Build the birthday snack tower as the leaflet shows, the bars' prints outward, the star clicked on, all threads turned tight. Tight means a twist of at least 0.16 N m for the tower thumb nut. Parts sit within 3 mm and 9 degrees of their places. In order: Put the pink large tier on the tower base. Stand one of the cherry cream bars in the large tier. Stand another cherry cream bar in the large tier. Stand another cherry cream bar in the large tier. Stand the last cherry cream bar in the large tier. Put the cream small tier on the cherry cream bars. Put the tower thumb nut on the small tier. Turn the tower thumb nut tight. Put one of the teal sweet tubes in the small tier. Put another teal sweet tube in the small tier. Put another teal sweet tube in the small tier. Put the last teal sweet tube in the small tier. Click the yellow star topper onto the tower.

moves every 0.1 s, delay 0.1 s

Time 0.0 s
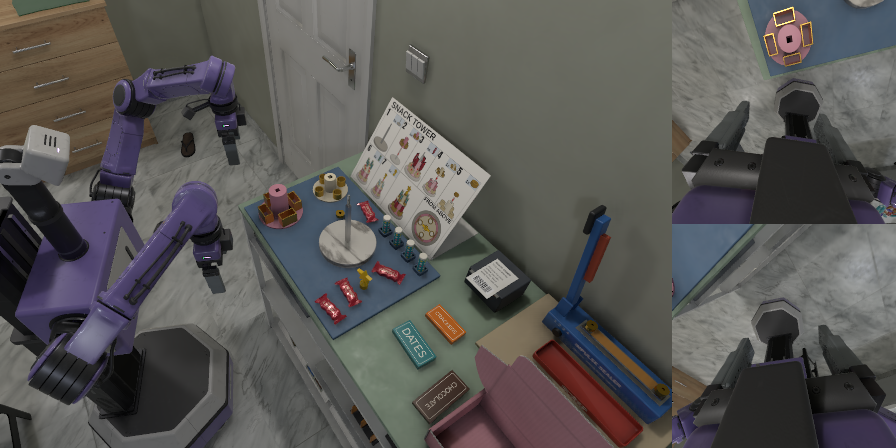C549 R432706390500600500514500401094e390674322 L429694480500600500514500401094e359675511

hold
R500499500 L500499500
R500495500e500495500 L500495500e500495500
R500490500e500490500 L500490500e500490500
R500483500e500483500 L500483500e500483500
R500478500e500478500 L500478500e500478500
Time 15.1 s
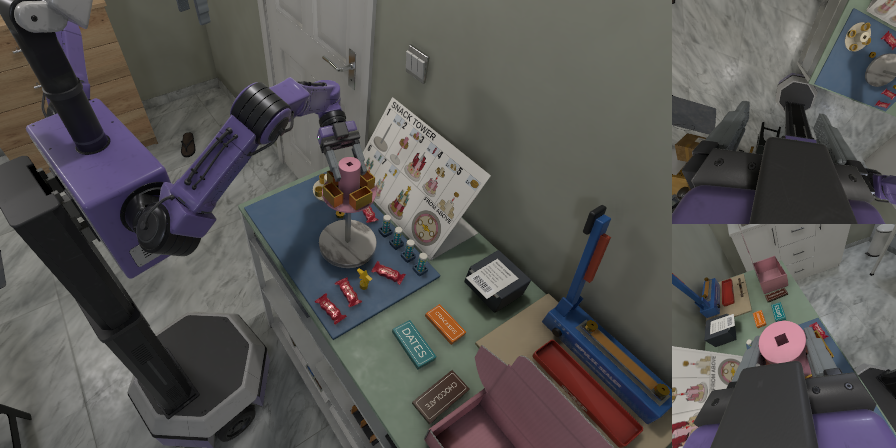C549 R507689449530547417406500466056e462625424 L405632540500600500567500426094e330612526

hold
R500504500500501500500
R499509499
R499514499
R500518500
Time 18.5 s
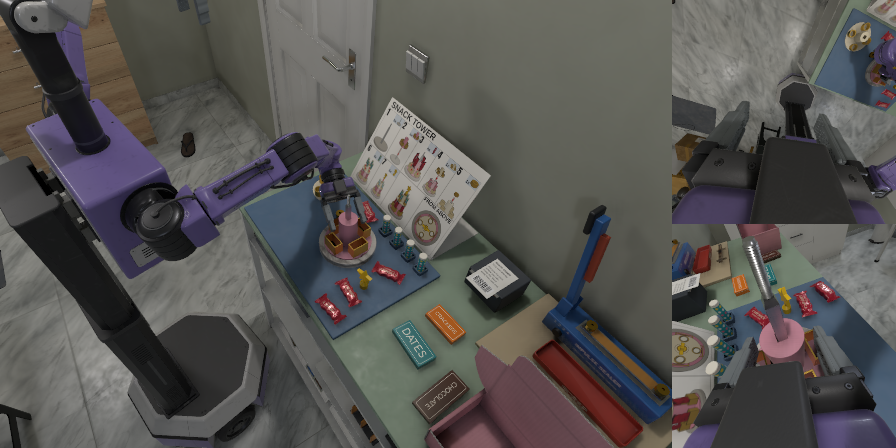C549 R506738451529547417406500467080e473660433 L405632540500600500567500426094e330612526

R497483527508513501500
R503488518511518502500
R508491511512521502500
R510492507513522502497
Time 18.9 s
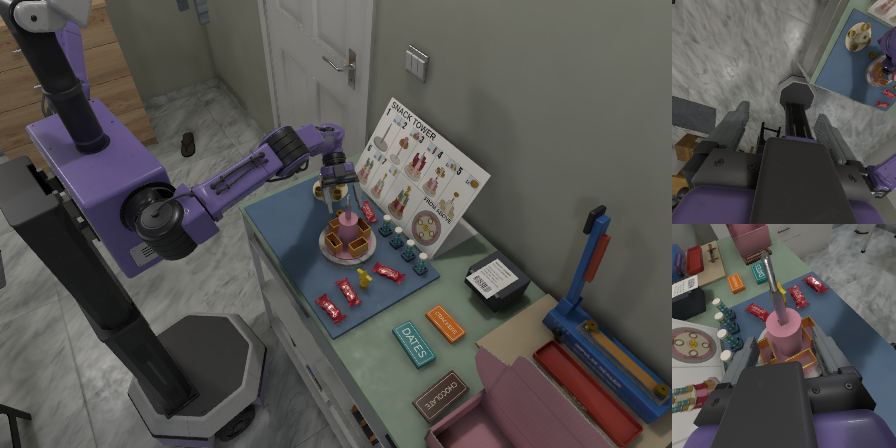C549 R504732460519552417403501478077e469660438 L405632540500600500567500426094e330612526

R511493506513522501500
R510493505514522500500
R511493504514522499500
R511494502514523498496
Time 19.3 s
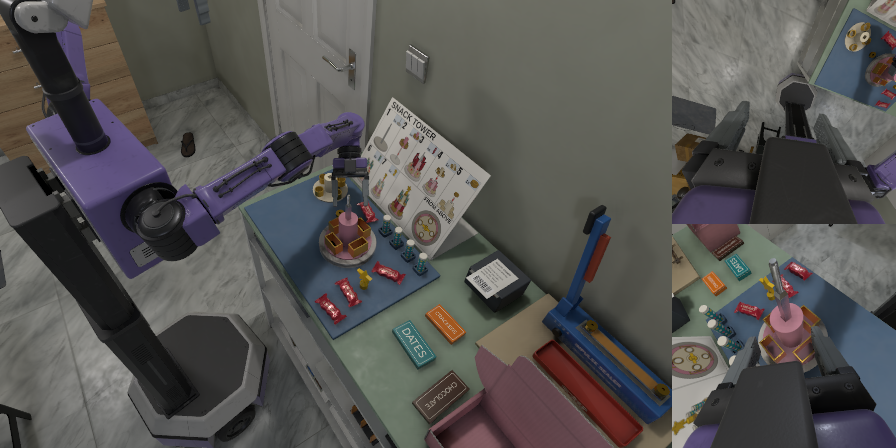C549 R507730462499564423400501502074e470662436 L405632540500600500567500426094e330612526

R512495500513523497500
R512496498513523497500
R513496496513523496500
R513496495513522495497
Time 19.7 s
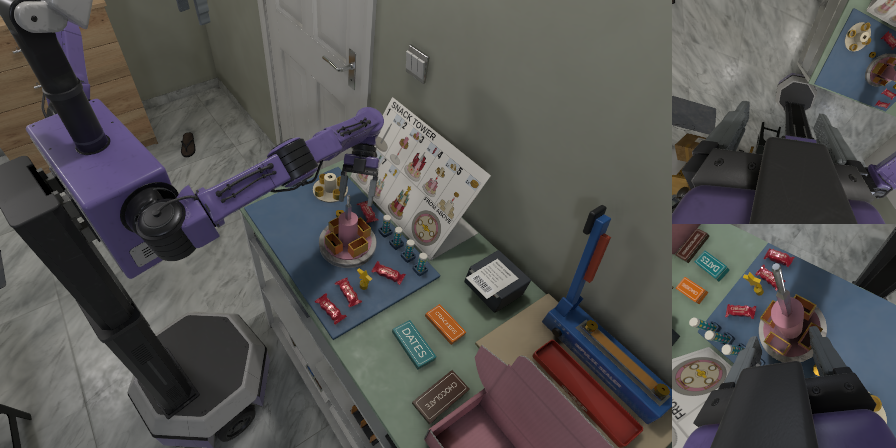C549 R511728463483575435403501526070e474663432 L405632540500600500567500426094e330612526

R513496495512522494500
R512497494512522494500
R513498493512523494500
R513499492512523493496
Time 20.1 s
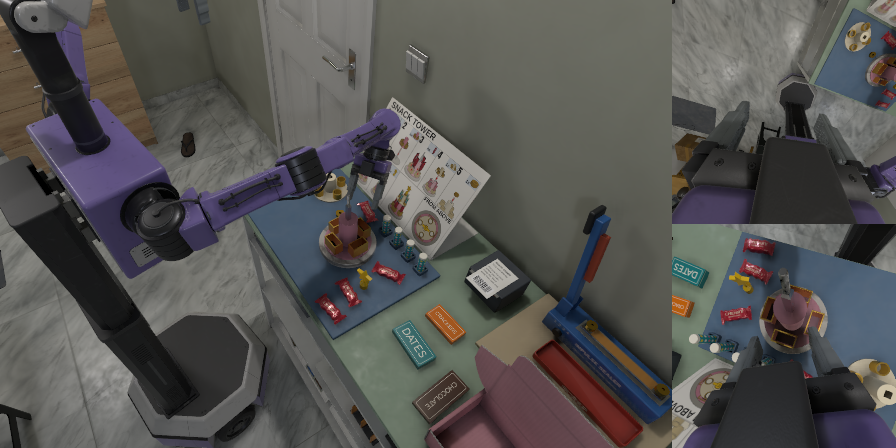C549 R515727461474583451413501549067e479661423 L405632540500600500567500426094e330612526

R513499491511523492500
R513500489510523491500
R512501488510523490500
R512502487509523490497
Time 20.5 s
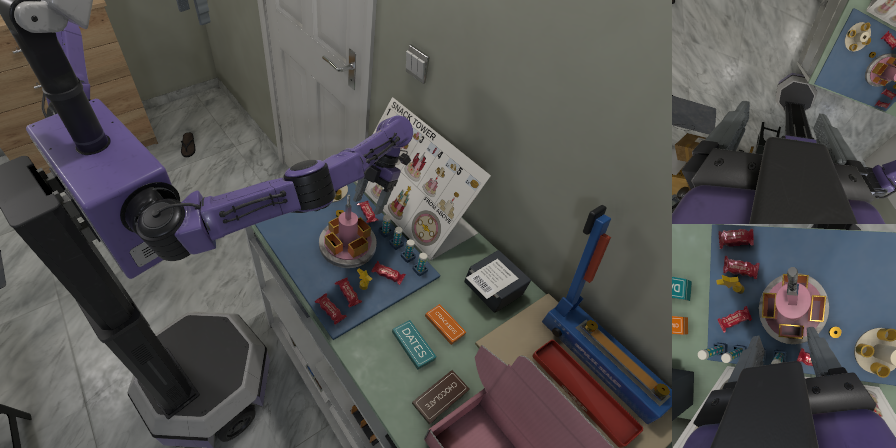C549 R519727458471591468427501569063e484660410 L405632540500600500567500426094e330612526

R512503486509523489500
R512505485508523489500
R512506484507522488500
R511508483506522488496
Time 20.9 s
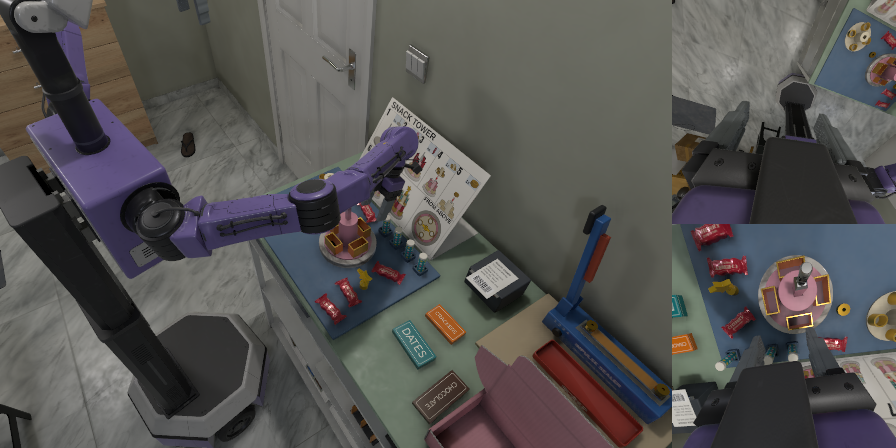C549 R523728454476596484447501585060e487661396 L405632540500600500567500426094e330612526

R511509483505522488500e499511458
R510510482505523488500e498511460
R510511481504523487500
R509512481503523487497
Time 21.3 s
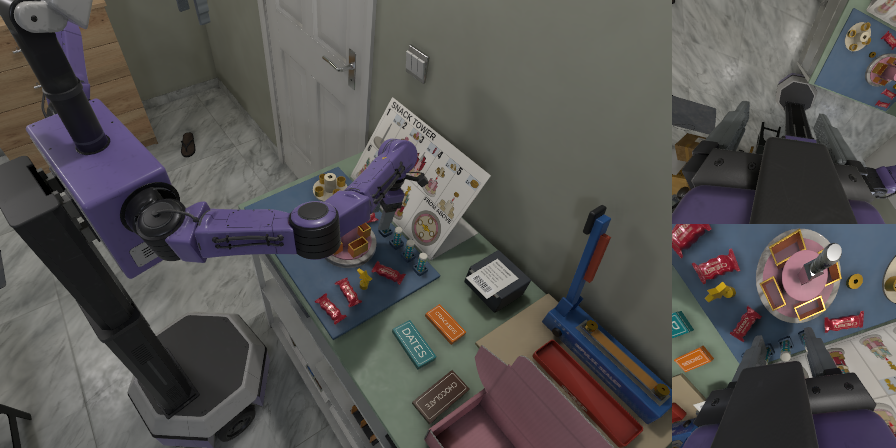C549 R526731449487599494468501595056e488663383 L405632540500600500567500426094e330612526

R508513481503523486500
R507514480502523486500
R506515480501523486500
R504517479500522487500
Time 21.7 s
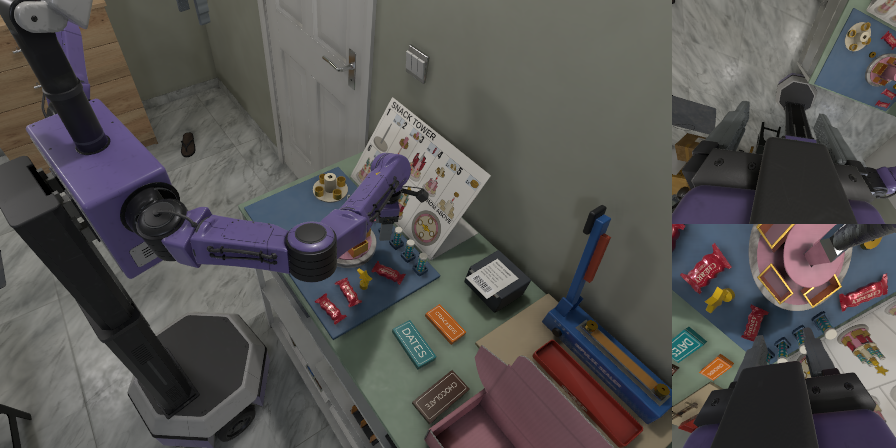C549 R529735443501600499493501600053e486665372 L405632540500600500567500426094e330612526

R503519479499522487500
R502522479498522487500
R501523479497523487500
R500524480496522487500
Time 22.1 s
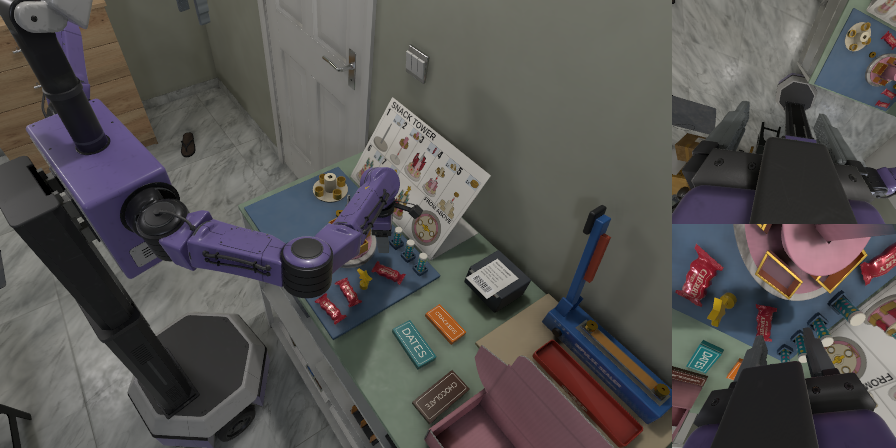C549 R530740436515599497518501598053e484667366 L405632540500600500567500426094e330612526

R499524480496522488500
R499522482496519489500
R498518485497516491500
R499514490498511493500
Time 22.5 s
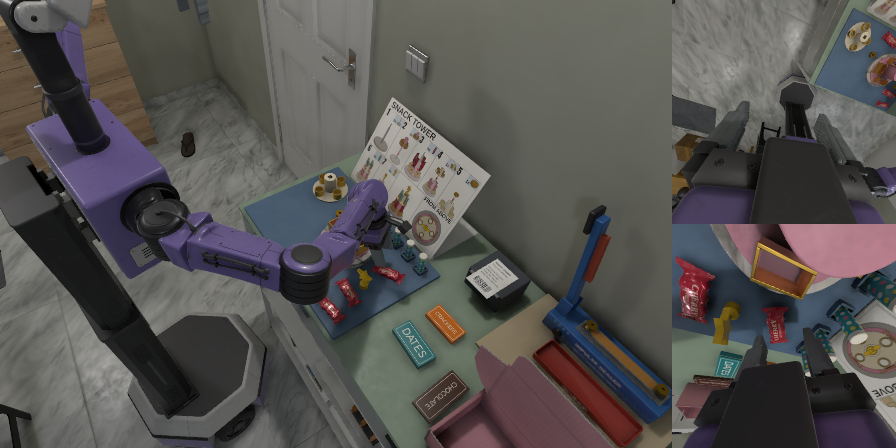C549 R530748430526596488540501592053e483669364 L405632540500600500567500426094e330612526

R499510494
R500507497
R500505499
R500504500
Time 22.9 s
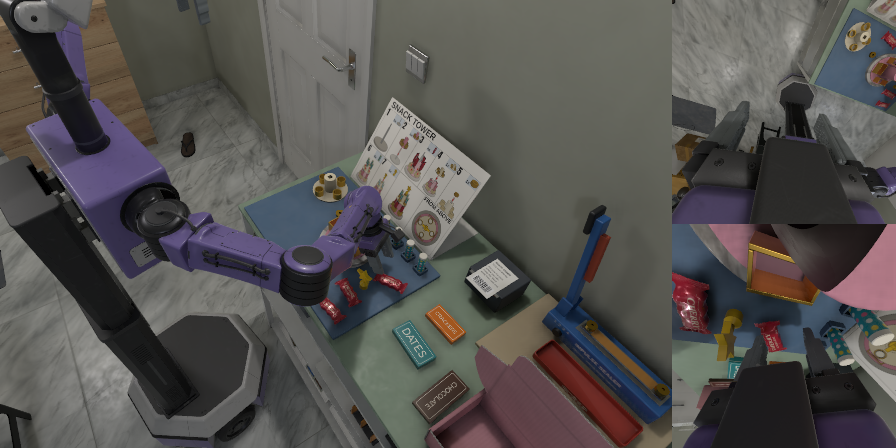C549 R530752427530594484549500587053e483670364 L405632540500600500567500426094e330612526

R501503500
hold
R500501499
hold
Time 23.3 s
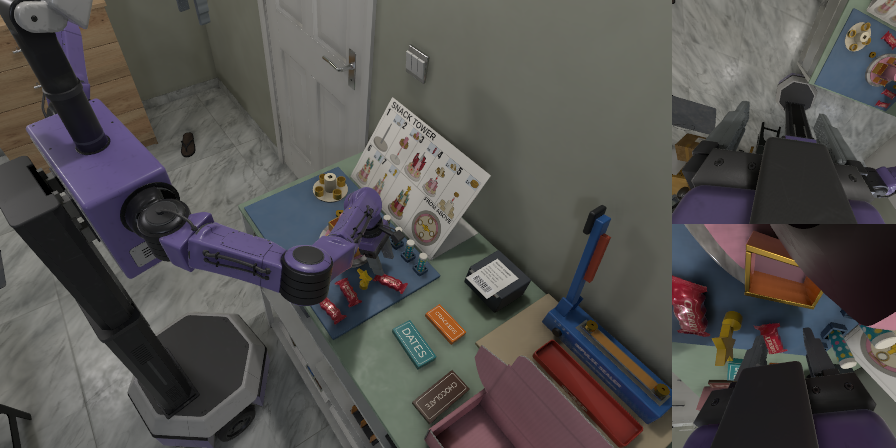C549 R530753427530594483549500587053e484671364 L405632540500600500567500426094e330612526

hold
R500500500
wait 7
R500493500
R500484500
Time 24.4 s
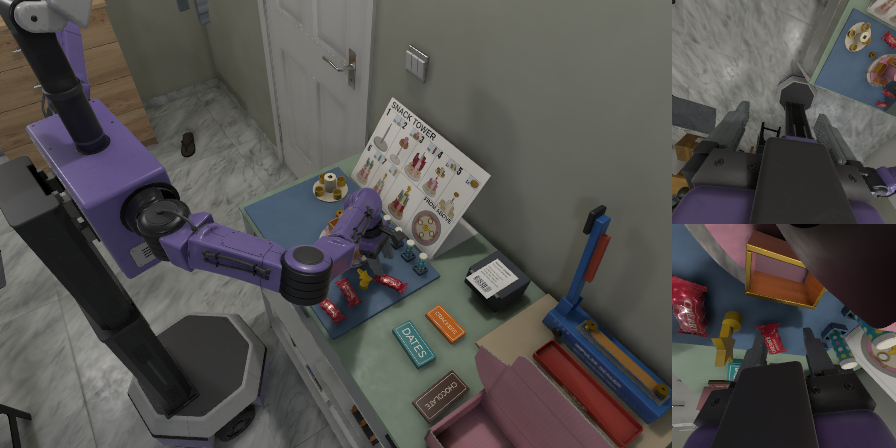C549 R530753427530594483549500587053e484671364 L405632540500600500567500426094e330612526

R500467500
R500453500
R500442500
R500440500
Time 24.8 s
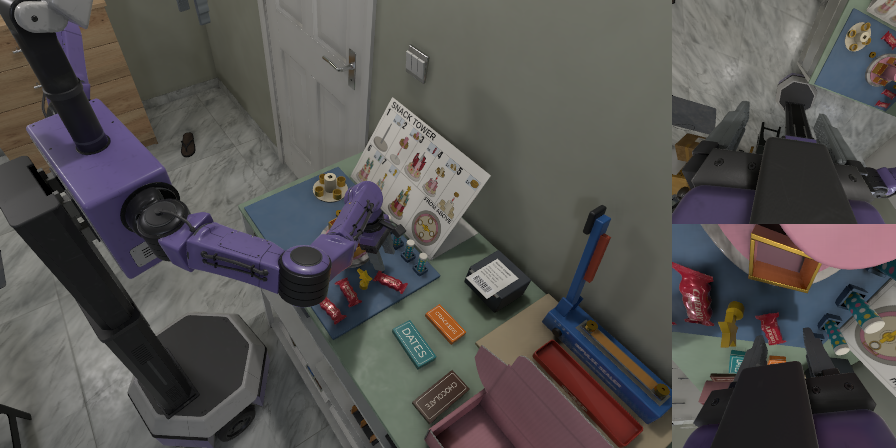C549 R530745427530594484549499587053e483668362 L405632540500600500567500426094e330612526

R499448500
R499461500
R500477500
R500489500
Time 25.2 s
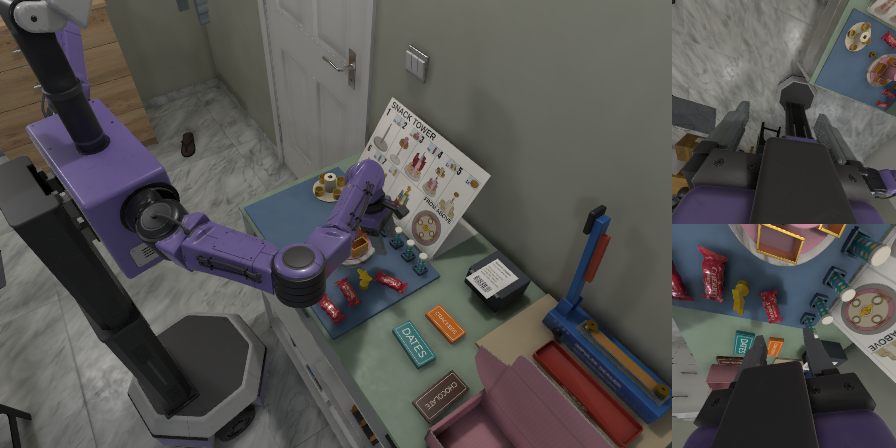C549 R530728427530594484549499587053e482664360 L405632540500600500567500426094e330612526

hold
hold
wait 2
R501500501499498500500
R504501505497493498500
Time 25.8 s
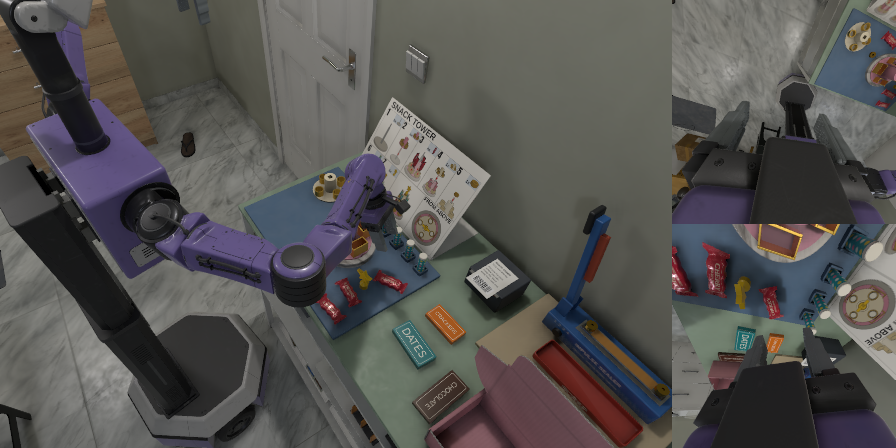C549 R530726427530594483549500587053e481663360 L405632540500600500567500426094e330612526

R509503510495485495500
R514504517491476492500
R518505526487466489500
R522505535482456485500
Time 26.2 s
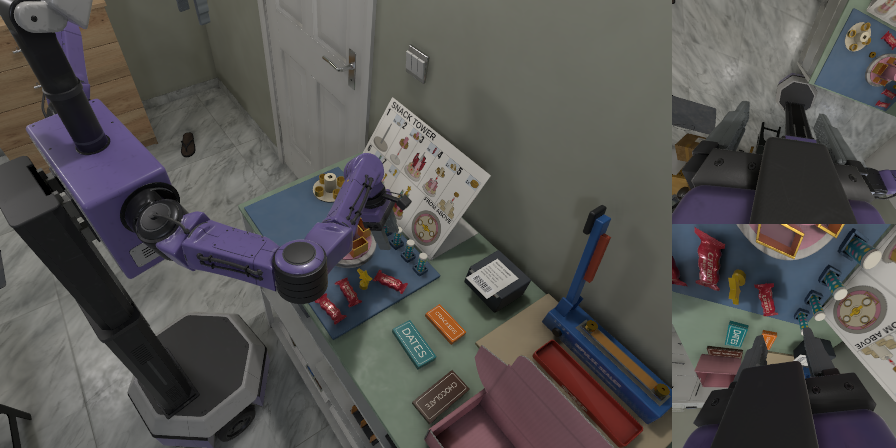C549 R533726429536592483538502593053e482663362 L405632540500600500567500426094e330612526

R525504545476446482500e509490531
R525502555470436478500e509487537
R523500567462427475500e508485542
R517498578456420471500e506483546
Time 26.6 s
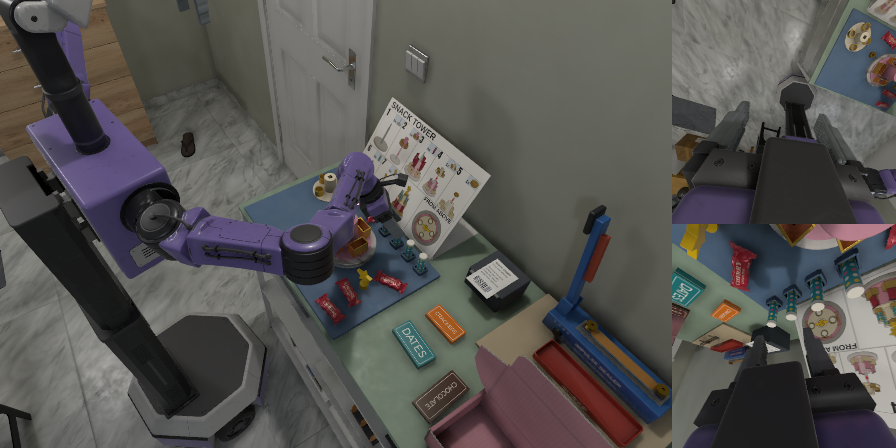C549 R540728442559580489488522597053e485660371 L405632540500600500567500426094e330612526

R510496586451415468500e503481546
R501495589449414467500e500479545
R492496588449416466500e497478542
R484498583450419466500e495479539
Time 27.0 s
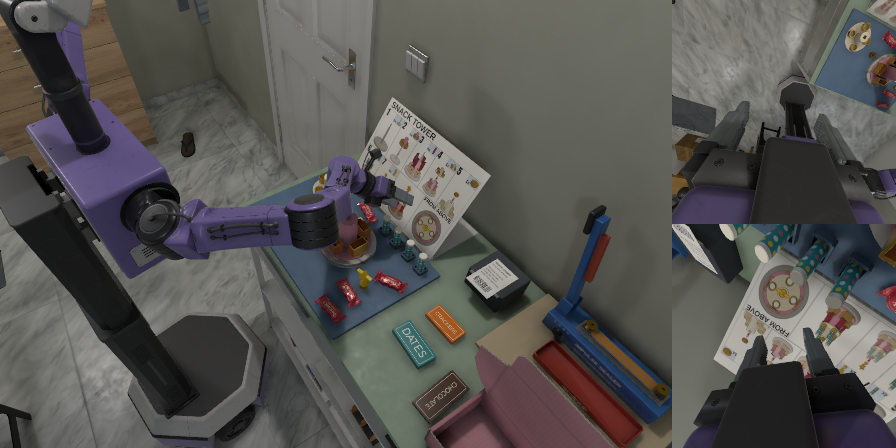C549 R545727467580558517440571536053e487655385 L405632540500600500567500426094e330612526

R477502574453422466500e493480536
R473504564456426468500e492482531
R472506552459431471500e491483527
R472506540462435475500e491484524
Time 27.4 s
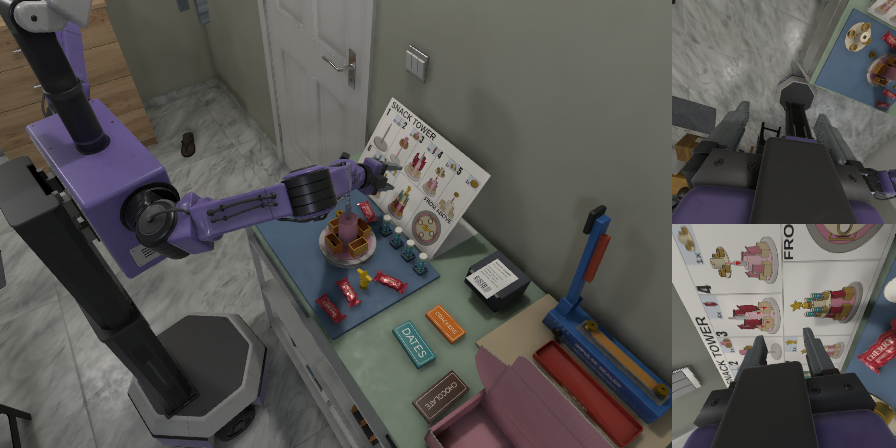C549 R539727491568550555476585453053e485648397 L405632540500600500567500426094e330612526

R472506529465438477500
R473505517466440479500
R475505506467442480500
R478505496467444482500e489486519
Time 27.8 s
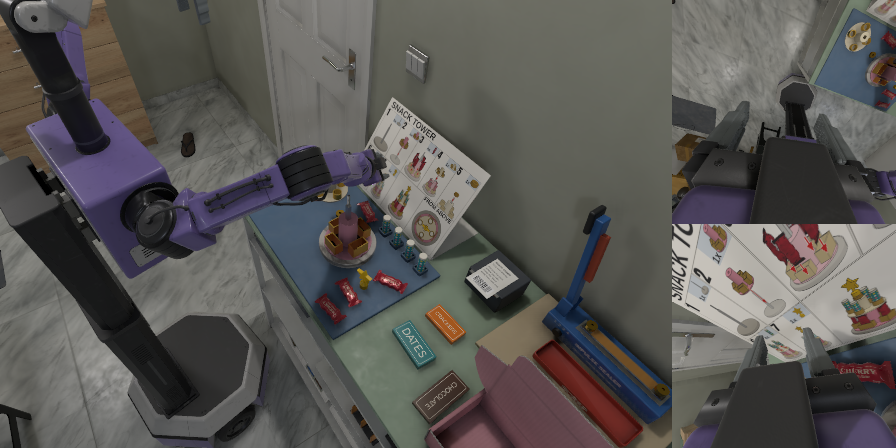C549 R531729503538561570540557429053e482644405 L405632540500600500567500426094e330612526

R481504486467446483500e488486519
R485501478468449485500e488486519
R489498472470451486500e488487517
R493495467471455488500e488488516
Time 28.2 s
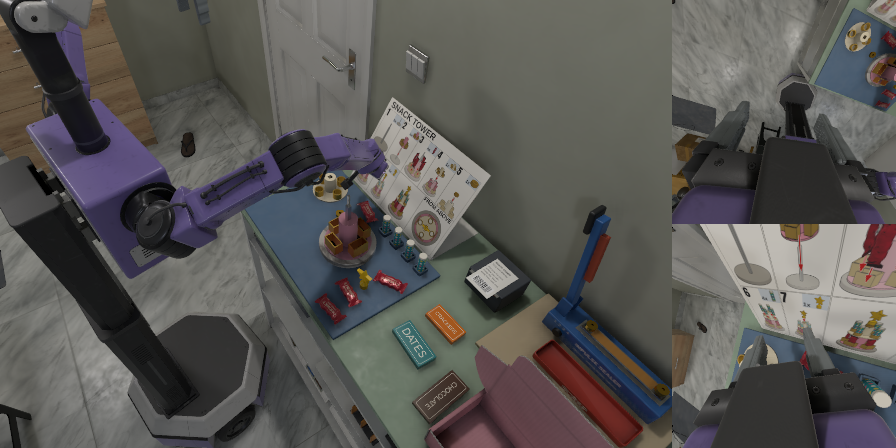C549 R524731500512579560585523453053e479639410 L405632540500600500567500426094e330612526

R497491464472458490500e489489515
R500489464473462491500e489490514
R502486465475466493500e490491513
R503485467478471495500e491493511
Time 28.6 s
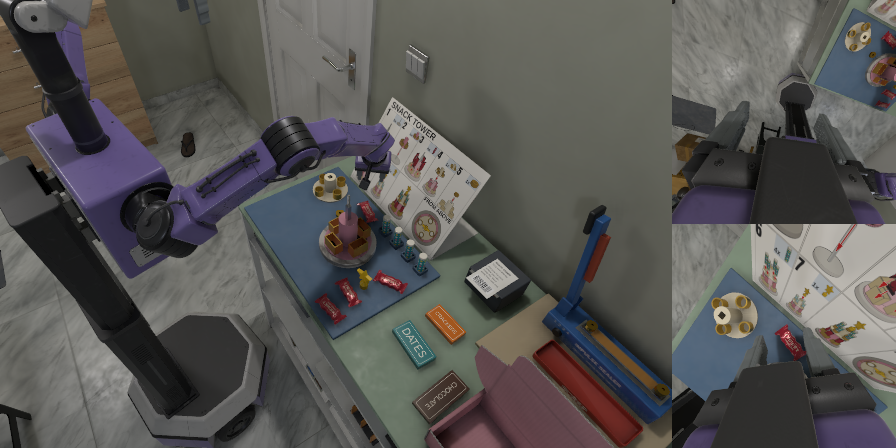C549 R523729491501592539599504489053e475636414 L405632540500600500567500426094e330612526

R504485470480475496500e492494510
R505486474483480497500e493496508
R504487479487484498500e494496507
R503490485490489499500e496498504
